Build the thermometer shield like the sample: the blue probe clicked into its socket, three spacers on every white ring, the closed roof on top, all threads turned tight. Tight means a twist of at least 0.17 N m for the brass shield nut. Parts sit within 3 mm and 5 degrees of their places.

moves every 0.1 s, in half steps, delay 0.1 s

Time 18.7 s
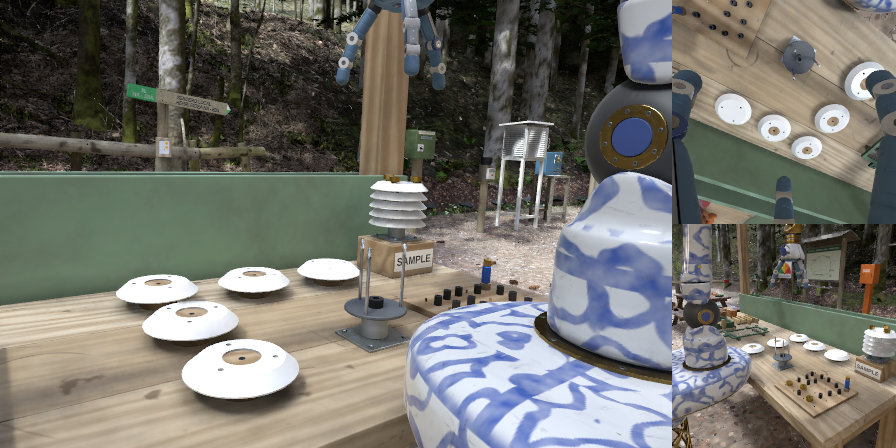C509 R520477422500600500418500442142t500418647i571541647m429541647e561414352

hold
R508510508500506500500t500506500i495497500m505497500
R522524520500516500500t500512500i490494500m510494500
R534536532500522500500t500511500i490494500m510494500
R542544536500526500500t500509499i491495499m509495499
R544546538500528500500t500506500i491495500m509495500
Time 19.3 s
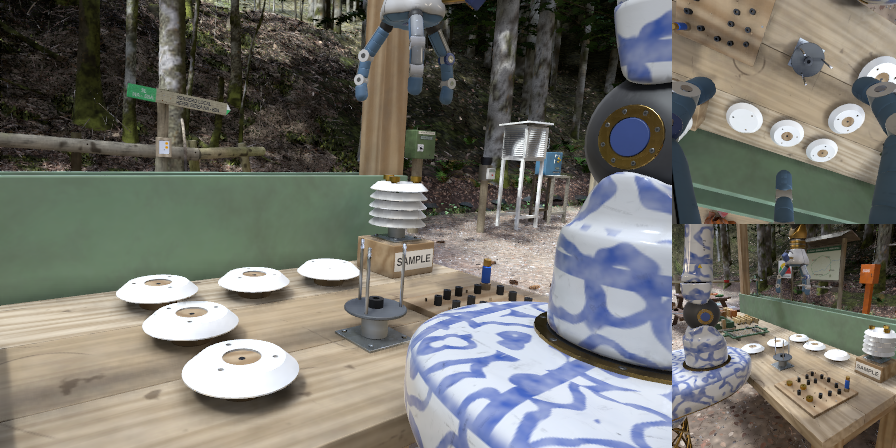C509 R525483427500600500412500453124t500430647i560535647m440535647e560415354

R542546538502528500500t500505500i490495500m510495500
R542546538502530500500t500506500i490494500m510494500
R544546538500528500500t500507500i490494500m510494500
R542546538500528498500t500508500i490494500m510494500
R542546538502528498500t500508500i490494500m510494500
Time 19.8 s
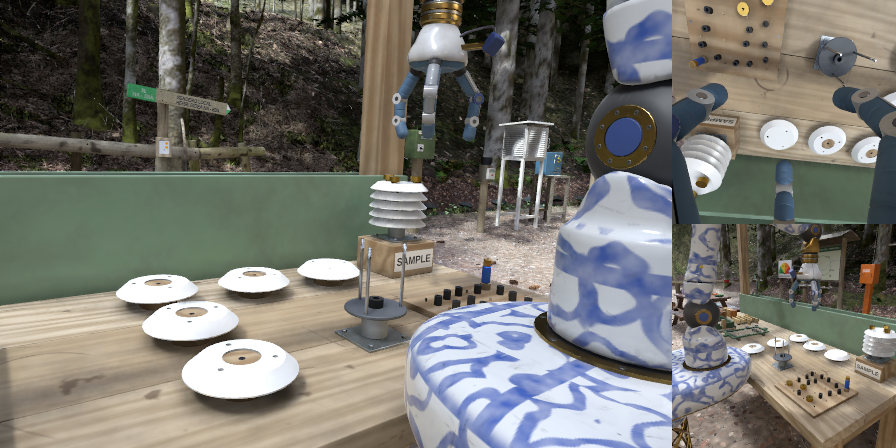C509 R537496437500600499402500479095t500440647i546526647m454526647e559416360

R542544536502528500500t500508500i490494500m510494500
R544544536500528500500t500508500i490494500m510494500
R542546538500528500500t500508500i489494500m511494500
R542546538502528500500t500511500i489494500m511494500
R542546538502528500500t500512500i489494500m511494500
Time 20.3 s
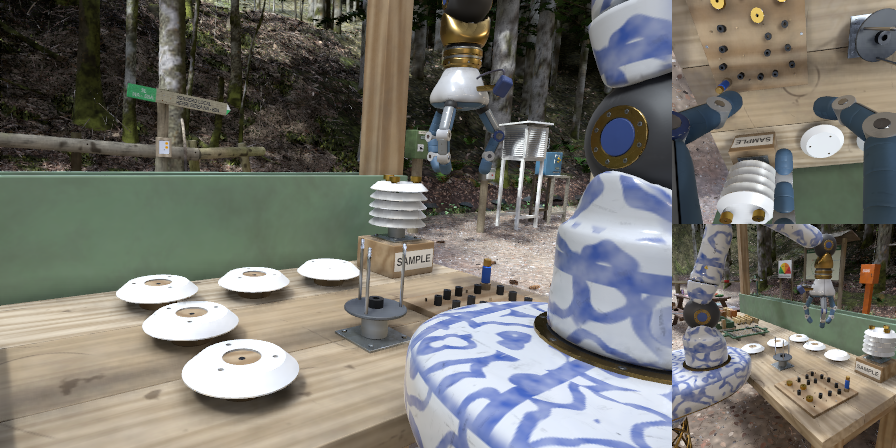C509 R549509447500600499400500506063t500453647i531518647m469518647e557418371

R542546538502528498500t500512500i494496500m506496500
R542546538502528498500t500512500i495497500m505497500
R542544536502528500500t500513500i496498500m504498500
R544544538500528500500t500505499i493496498m507496498
R542546538500528500500t500517493i477487488m523487488
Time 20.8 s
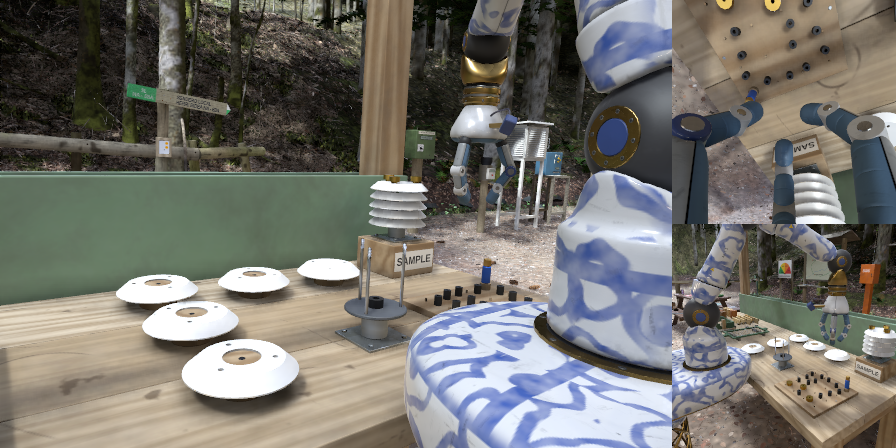C509 R561522457500600500405500532034t500473647i521512647m479512647e556423383

R542548538502528500500t500504500i501500500m499500500
R540548536502528500500t500510497i490494495m510494495
R534554530502524500500t500495503i511506505m489507505
R526562522502516500500t500496502m492505503
R516562514502510500500
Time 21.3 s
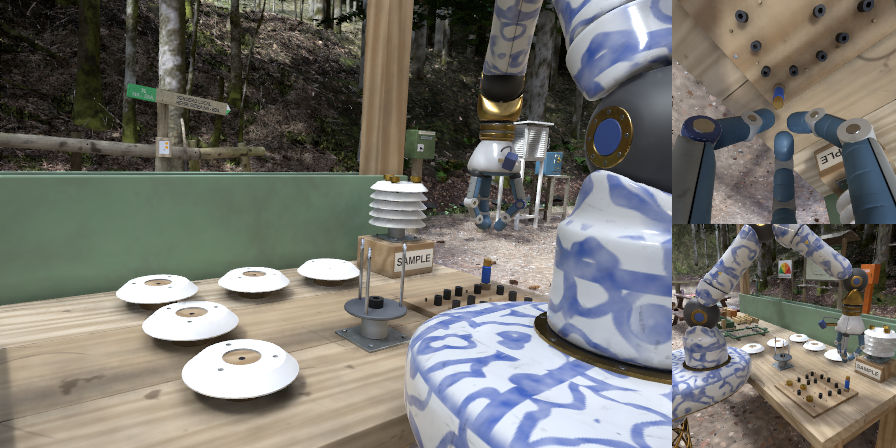C509 R571536467500600500416500554017t500480645i513507644m487508644e557432397

R506554504
R500536500
R500514500
hold
hold
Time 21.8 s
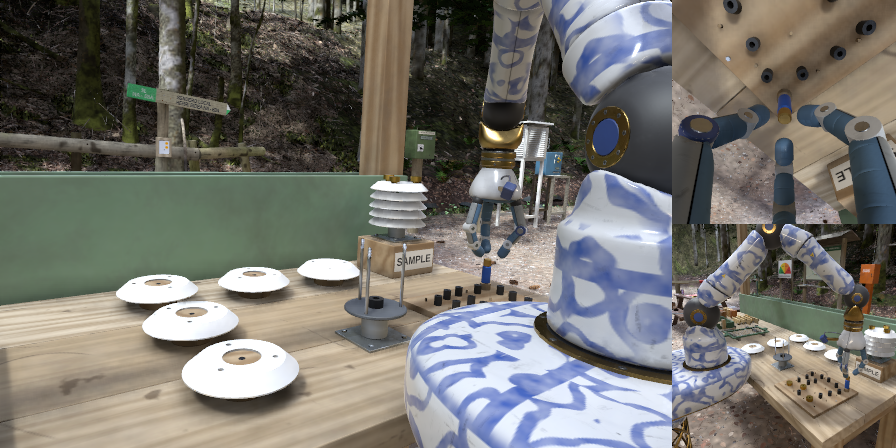C509 R573546468500600500418500557029t500477647i519511646m481511646e558437403

hold
R498518502
R498538504
R500542504
R500536500
R500520498
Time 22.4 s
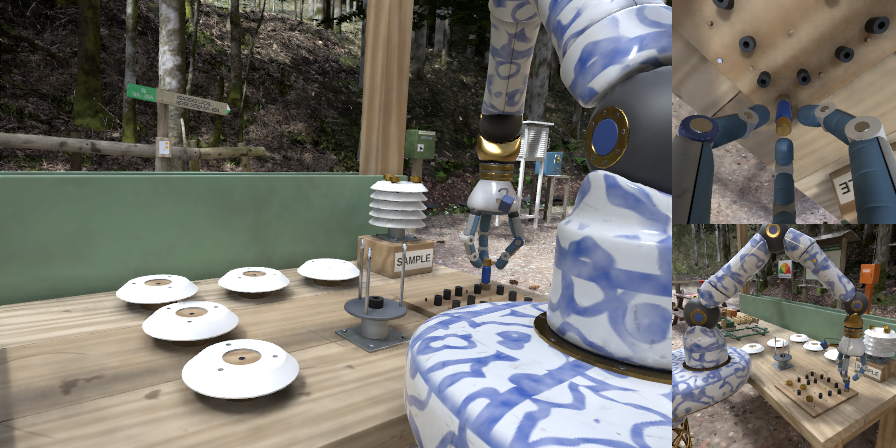C509 R572553469500600500418500557029t500477647i519511646m480512646e558440407

hold
hold
hold
Rt500505500i496498500m503498500
hold
Rt500505500i496498500m503498500
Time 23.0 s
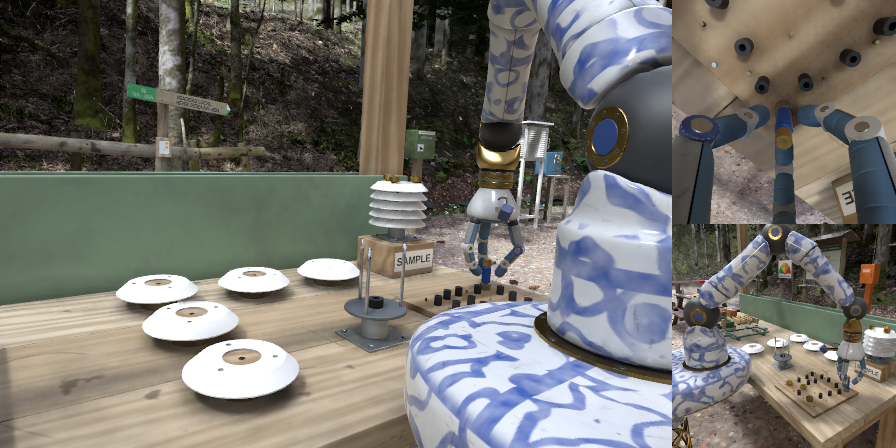C509 R572555468500600500418500557028t500478647i519511646m481511646e558441408

Rt500505500i496498500m504498500
Rt500505500i496498500
Rt500505500i496498500m504498500
Rt500505500i496497500m504498500
Rt500500499i500499500m501499500
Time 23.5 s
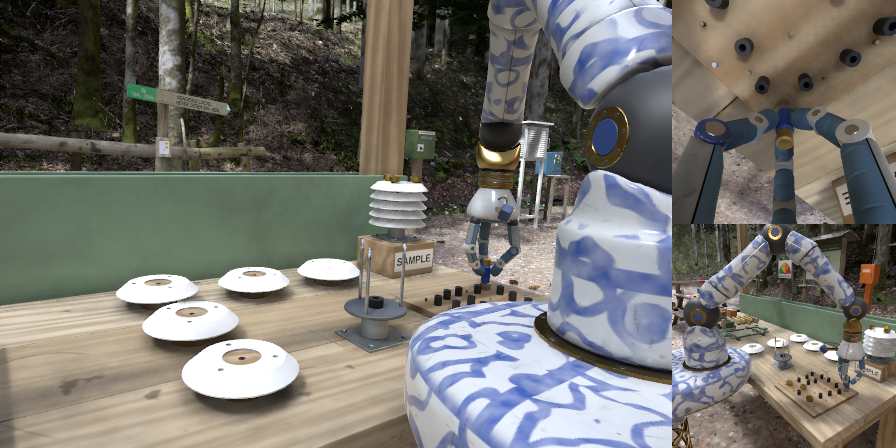C509 R572555468500600500418500557015t500486647i513508647m486509646e558441407

Rt500505497i493496496m506496496
Rt500511494i486492491m513492492
Rt500516492i481490488m518490489
Rt500515492
R498486498t500514493
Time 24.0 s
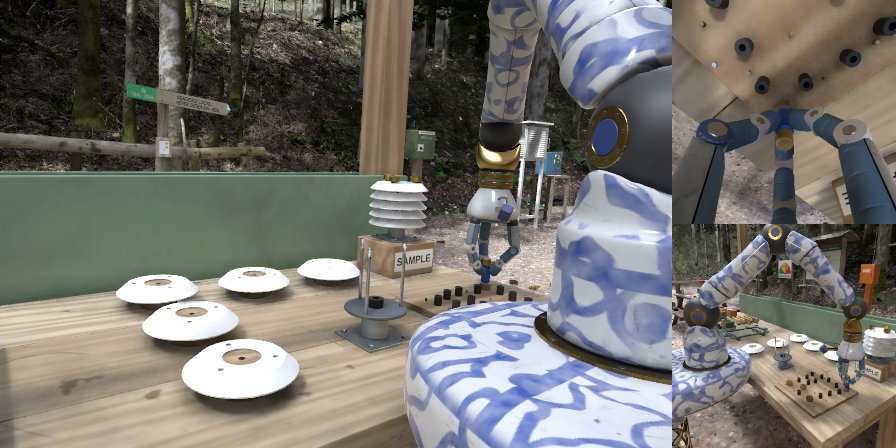C509 R572555468500600500418500557011t500488646i511506646m487508646e558441408

R492462492t500513493m517489489
R476446476
R453444453
R435450437498500498500
R429456431
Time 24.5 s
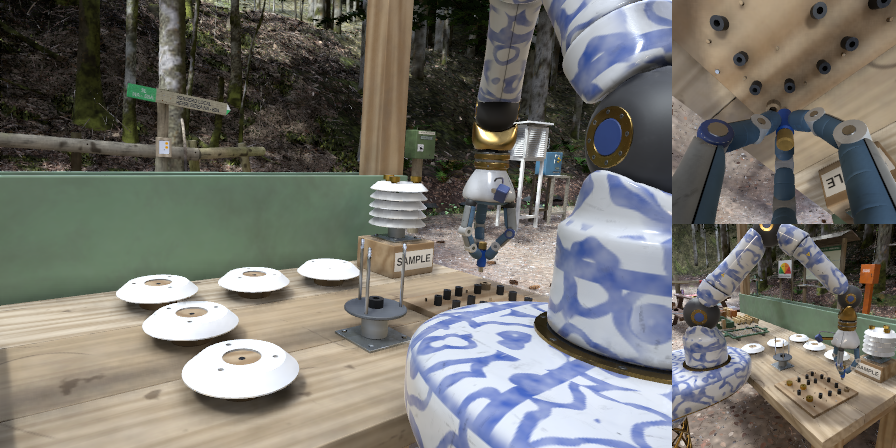C509 R567545463500600501418499557010t500488646i511507646m488508646e555433399

R429460431
R429460429
R427460427
R429462429
R429462429498500502500
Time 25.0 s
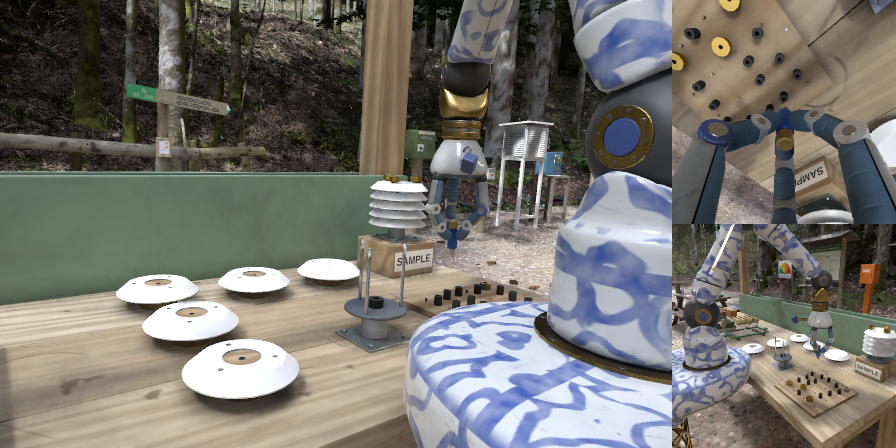C509 R548534444501600501418500557010t500488646i511507646m488508646e551422379

R427460429
R427462429
R427466427
R427480425
R427502429
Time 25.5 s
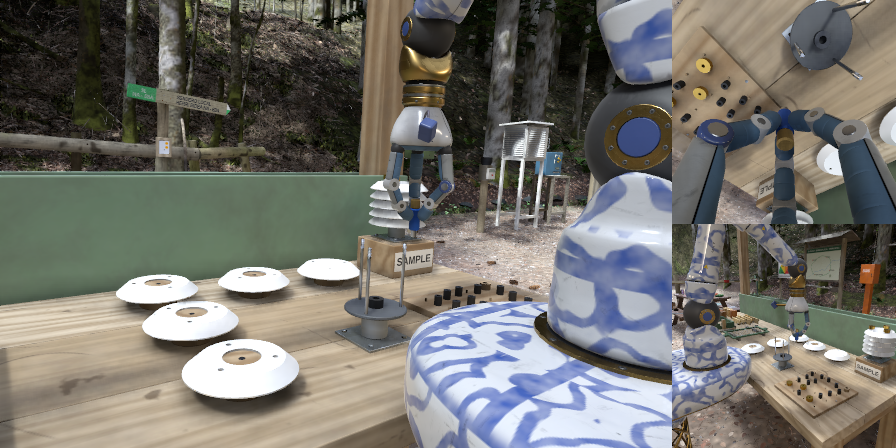C509 R528524424500600500418500557010t500488646i511507646m488508646e554416362

R441534443
R468572468
R490584490
R498570498
R500544498
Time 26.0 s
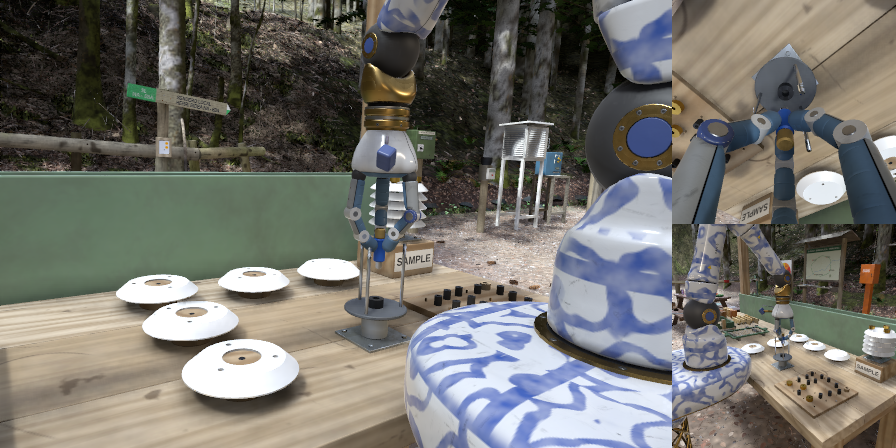C509 R516536412501600500418501557010t500488646i511507646m488508646e549417363

R500518500
hold
hold
hold
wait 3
R500504498
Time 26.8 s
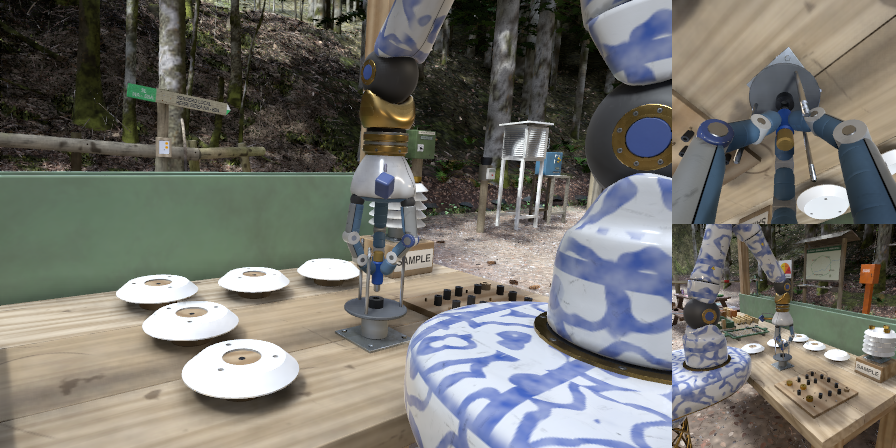C509 R516542412500600500418500557010t500488646i511507646m488508646e546419367

R500510498
R500512498
R500510500
R500510500
R500508500
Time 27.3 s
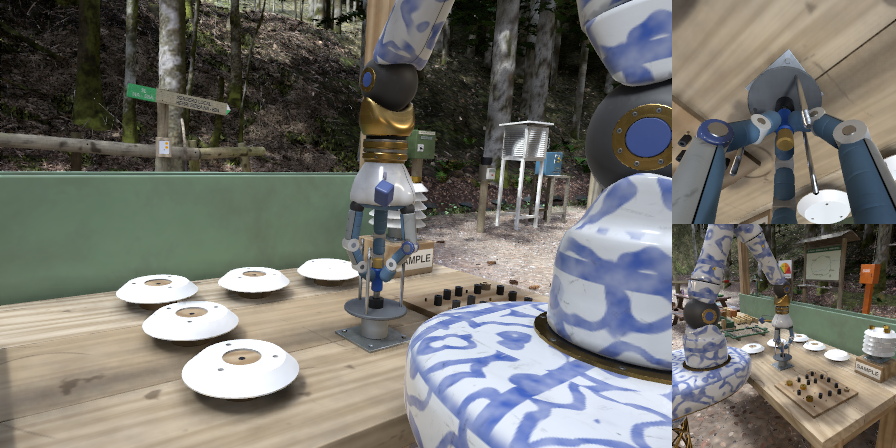C509 R516545411500600500418500557010t500488646i511507646m488508646e544419368

R500504500
hold
hold
R500506500
R500510500
R500512500
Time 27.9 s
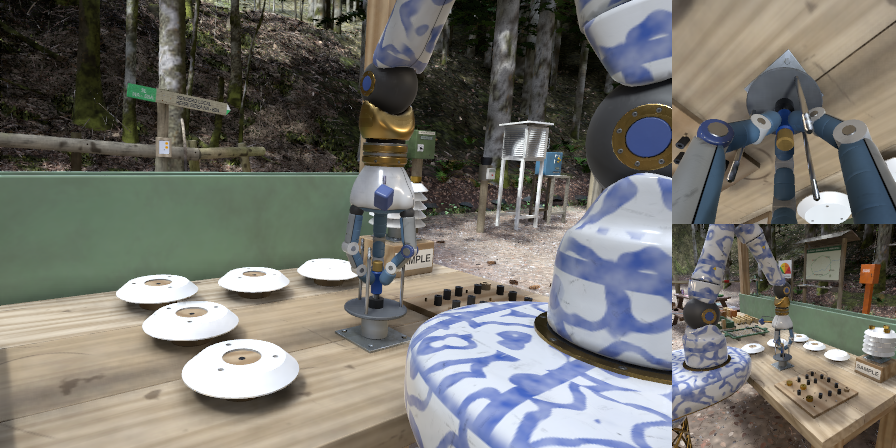C509 R516546411500600500418500557010t500488646i511507646m488508645e544420369

R500512500
R500514500
R500516500
R500518500e484508506
R500516500
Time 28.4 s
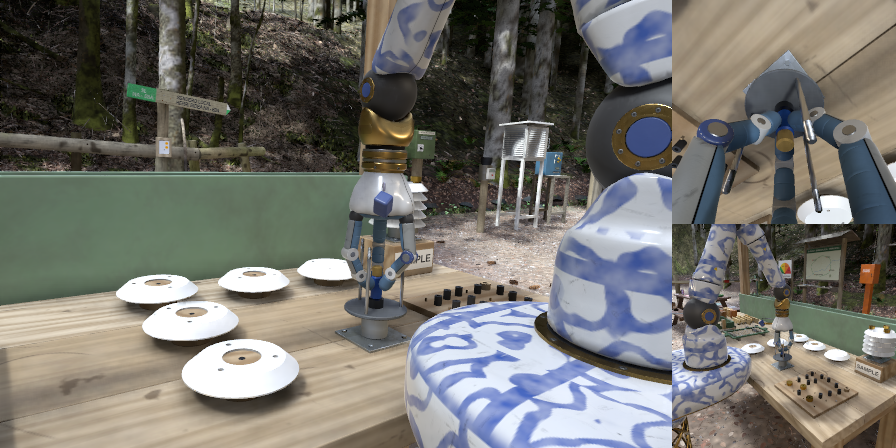C509 R516547412500600500418500557010t500488646i511506645m488507645e542420370

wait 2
R500510500
R500504500
R500500500
R500496500
hold
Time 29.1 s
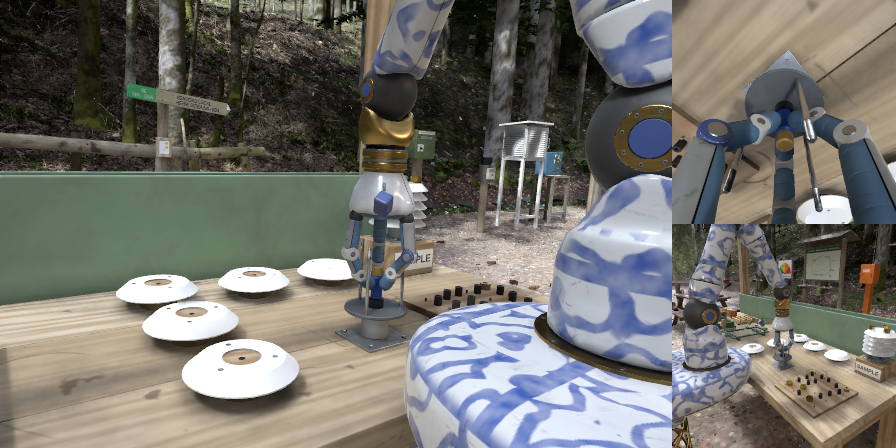C509 R516547412500600500418500557010t500488646i511506645m488508645e542421369

hold
R500498500500504500500t500510495i487492492m513492493
R500498500500508500500t500504499i495497498m505497498
R500498500500508500500t500499500i500501500m499500500
R500498500500508500500t500499500i501501500m499500500
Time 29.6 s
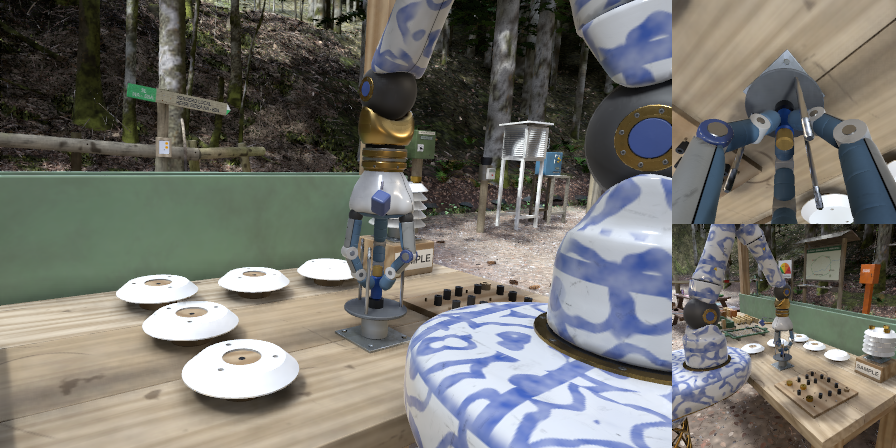C509 R516547412500600500420500560012t500487646i512506646m487508646e542421369

R500500500500508500500t500498499i501501499m498501499
R500500500500508500500t500498499i501501499
R500500500500508500500t500493500i505503500m495503500
R500494500500506500500t500488501i510506501m490505501
R500474500500504500500t500484501i514508501m485508501
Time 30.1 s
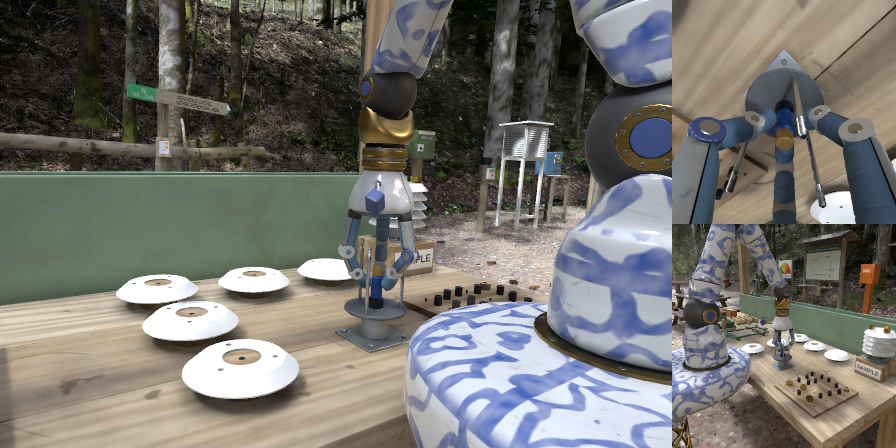C509 R516547412500600500424500566022t500481646i516509646m483510645e542420369

R500450500t500482501i516510501m483509501
R502430500t500482500i517510500m483510500
R498422498t500482500i517510500m483510500
R486428486t500482500i517509500m483510500
R474442472500498500500t500482500i516509500m484509500
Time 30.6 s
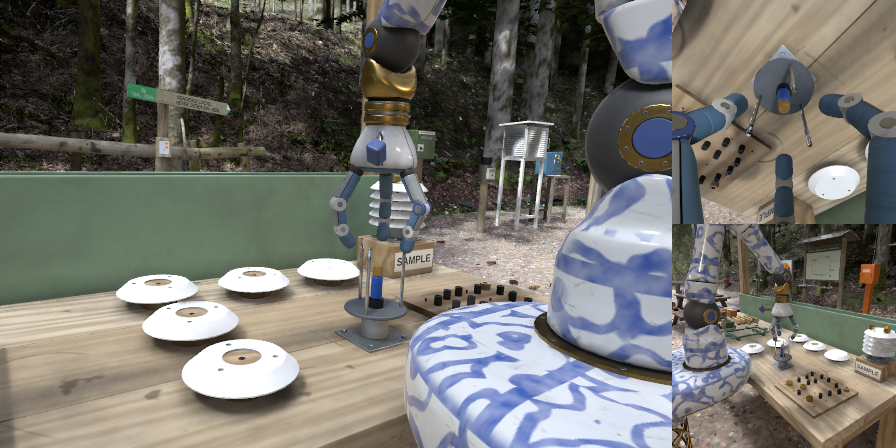C509 R515530411500600500425500567077t500454647i539523647m459524647e550417361

R458472456500496500500t500482500i516509500m484509500
R445500447498494498500t500483499i516510499m484509499
R441510441498494498500t500484499i515509499m485509499
R441512439500494500500t500489500m491505500
R443518439500494502500t500494500m497502500
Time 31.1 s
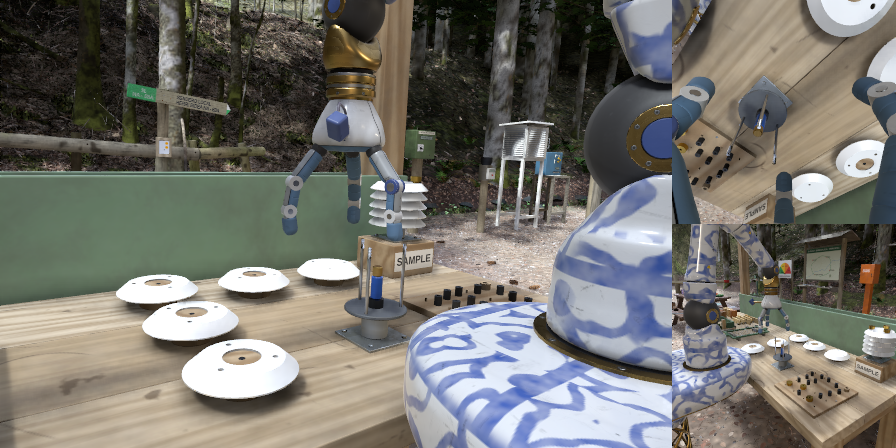C509 R502526398501600500423501563133t500426647i564537647m434538646e552416356

R443526443498494502500t500499500
R449538449498496502500
R453550453498496502500
R457558454498494502500
R458560458500494502500
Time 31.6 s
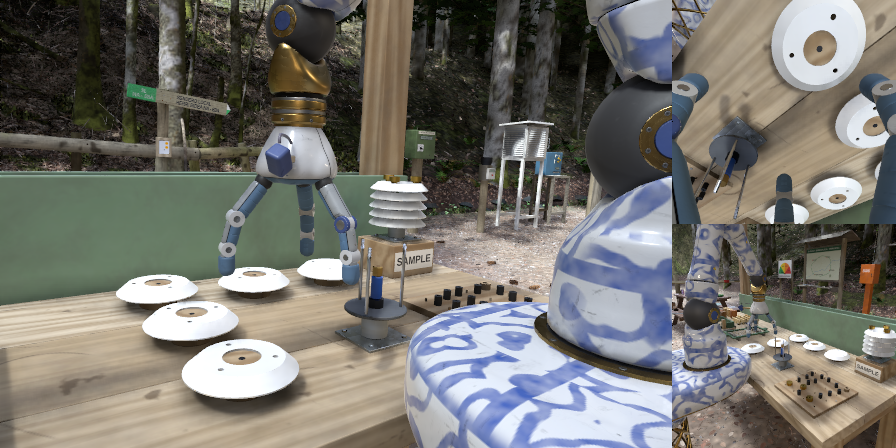C509 R488537383501600500420501559138t500423647i566538646m434539647e542418357

R460560458500494500500
R462558458500494500500
R468548464500496502500
R476536474
R488520486500498502500
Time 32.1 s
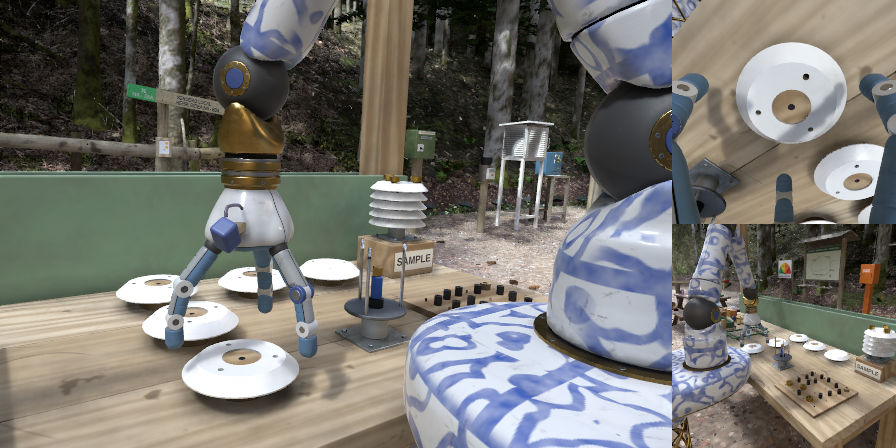C509 R478552373501600500417501556138t500423647i566538646m434539647e526424358

hold
hold
hold
hold
R498518506
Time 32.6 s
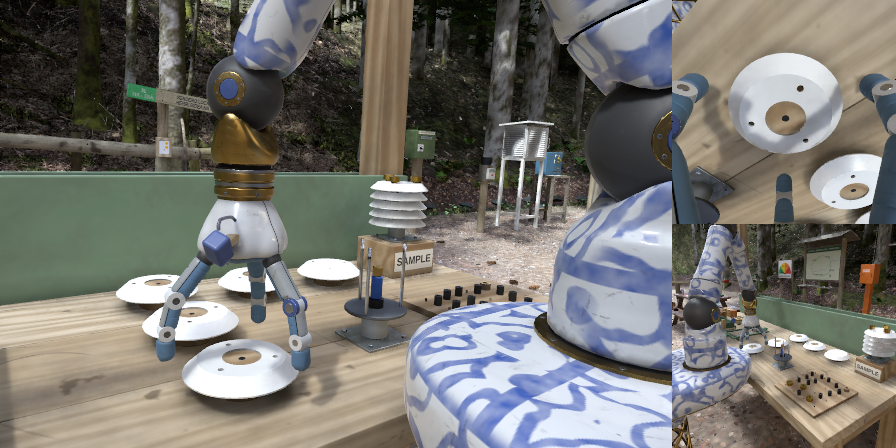C509 R477553372500600500416500555138t500423647i566538646m434539647e523426358

R498538510498498500500
R498544506
R500536502
R502520500
hold
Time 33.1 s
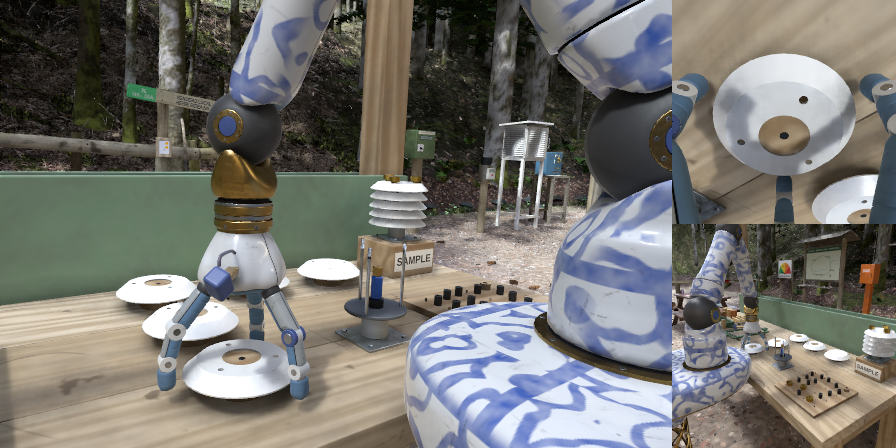C509 R477562373500600499416501554138t500423647i566538646m434539647e517430362

R500500500
R500500500
Rt500503500i497498500m502498500
Rt500509500i492495500m507496500
Rt500512500i489494500m510494500
Rt500509500i490494500m510494500
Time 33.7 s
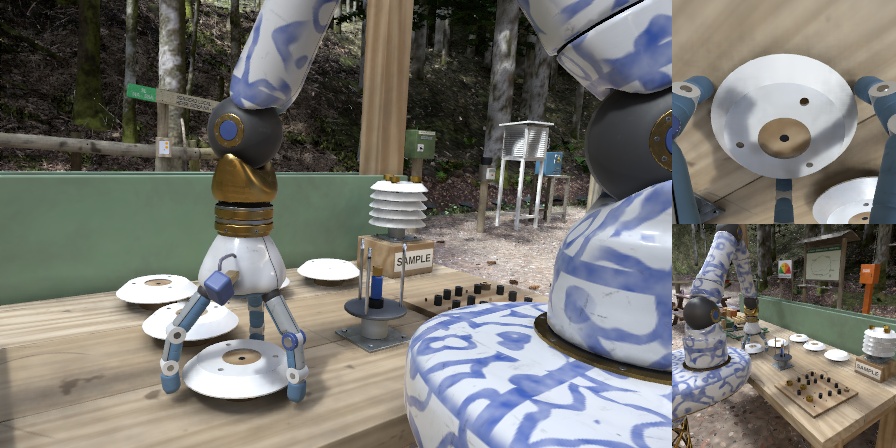C509 R477563373500600499416500554125t500430647i561535647m438536647e517430362

Rt500506500i495497500m504498500
Rt500496501i497498501
Rt500500502i492496502m507496502
hold
R500494500t500507500i491495501m509495501
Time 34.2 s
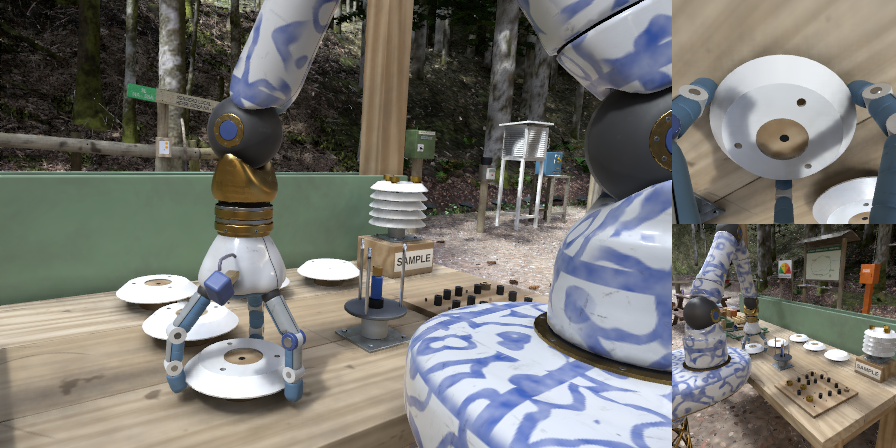C509 R477563373500600499416500554118t500431648i556532647m442533647e517430362

R500472502i492496500
R504444506
R522424522m508495501
R538416540i493495501
R549416549t500505501
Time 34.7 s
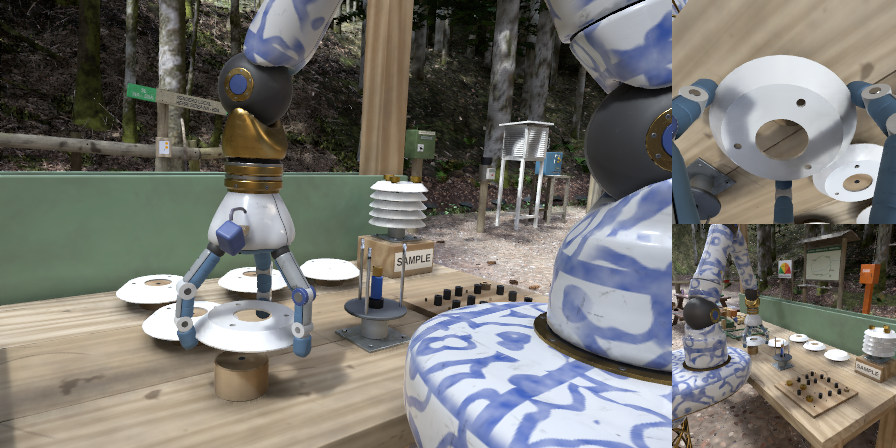C509 R480550376500600499416500554116t500432647i556532646m443532647e526425360

R551418553
R555424555
R559434561502500498500
R567458569
R575482577t500506501m507494501
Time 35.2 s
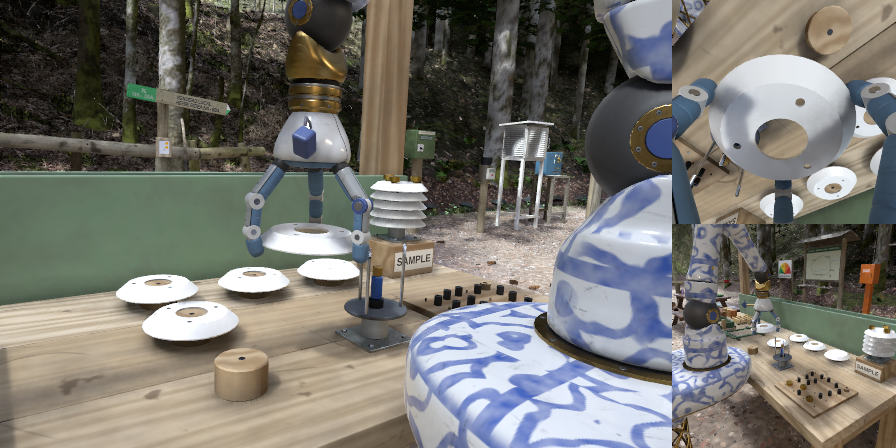C509 R495530392499600500416499554116t500431647i556531647m443532647e547417357

R577494579
R573498577
R561500561
R545502546
R522500524
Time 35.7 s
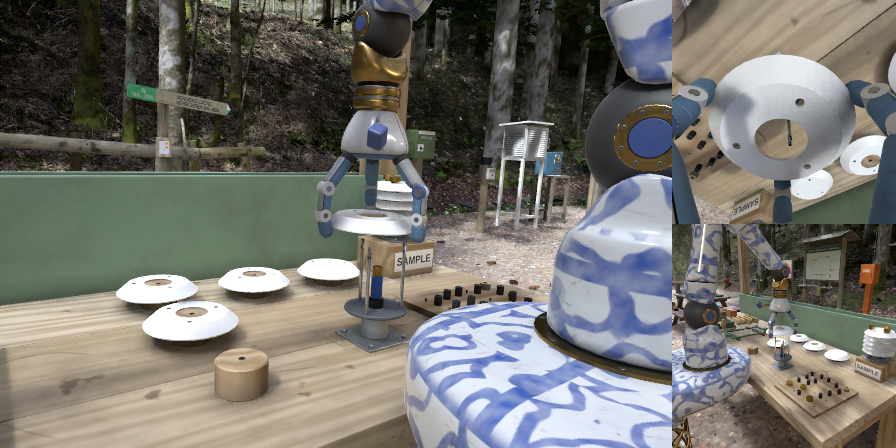C509 R513528410500600499416500554116t500431647i556531647m442531647e552416359

hold
R500500500
hold
Ri494495501
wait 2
R502520500
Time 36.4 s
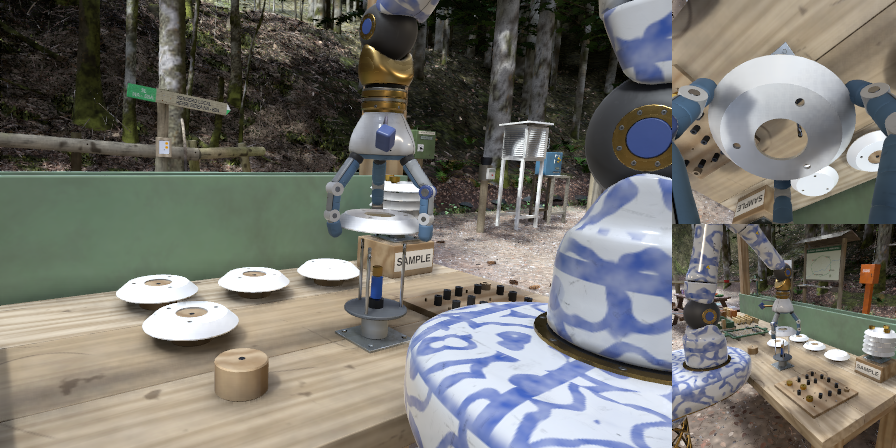C509 R515528412500600500416500554116t500431647i556530647m442531647e552416360

R504540498
R502540500500502500500
R500530500
R500524500
R500520500
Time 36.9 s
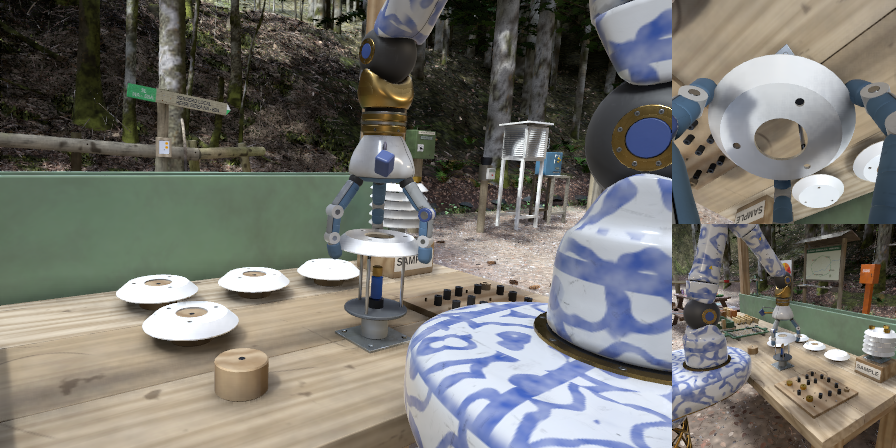C509 R515536412500600500416500555116t500431647i556530647m442531647e548418364

R500512500
hold
hold
hold
R502520500
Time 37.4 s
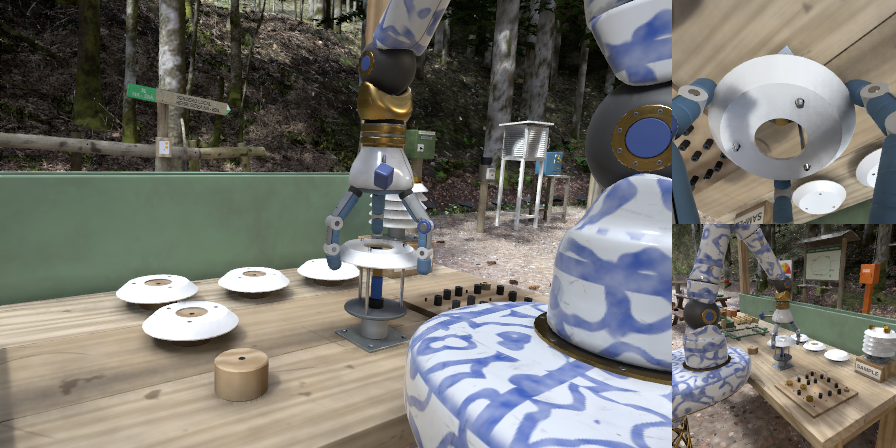C509 R515539412500600500416500555116t500431647i556530647m442531647e547418365

R502544500
R500558500e462518530
R500560500
R500554500
R500542500
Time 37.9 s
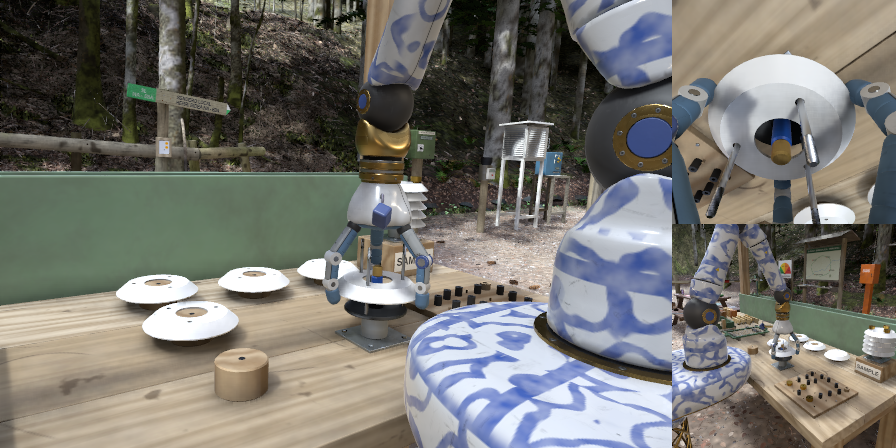C509 R515552412500600500416501555116t500431647i556530647m442531647e540422372

R500522498
R500506500
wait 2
Rt500504501i496496501m505496501
Rt500501500i499499500m502499500
Rt500499500i500501500m499500500
Rt500499500i501501500m499501500
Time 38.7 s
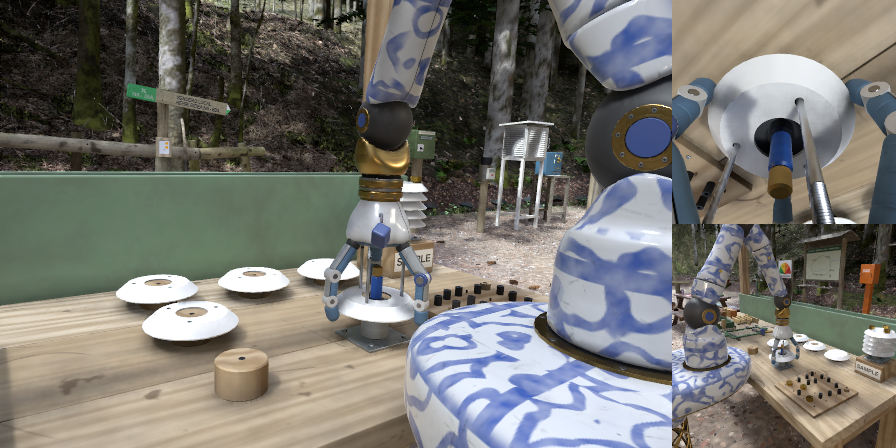C509 R515557412500600500416500555118t500430647i557530647m442531647e536425376

Rt500499500i501501500m498501500
Rt500498500i502501500m498501500
Rt500495500i506504500m495503500
Rt500494500i509506500m493505500
Rt500496500i507506500m494505500
Rt500499500m497503500
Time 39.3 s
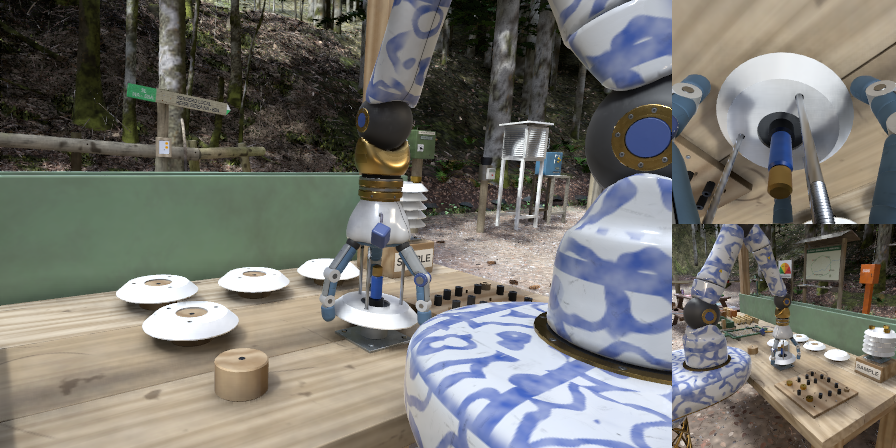C509 R515557412500600500416500555132t500424647i563535647m436535647e536425376

Rm500501500
hold
hold
hold
R500476500t500504500i498499500m503499500
R500452500t500509500i493496500m508496500
